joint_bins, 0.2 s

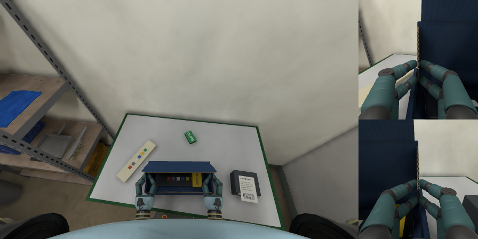R joints -29 16 -41 74 51 66 54, 290 -155 122, 100 -4 -2, -4 -100 -2, 0, tips 19 -6 130, 19 6 130, -19 6 130, -19 -6 130. L joints -29 16 -40 73 49 65 55, 291 155 122, 100 2 -1, 2 -100 1, 3, tips 19 10 130, 19 -9 131, -19 -9 131, -19 10 130. Torso joints 926. Base. Head 0 53. Camera 123 0 817, 60 0 -80, 0 -100 0

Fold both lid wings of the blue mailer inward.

128 128 128 128 128 128 128 0 128 128 128 128 128 128 128 128 128 128 128 128 120 132 127 131 126 135 130 95 128 143 129 128 110 128 128 110 128 128 143 128 128 128 128 128 128 128
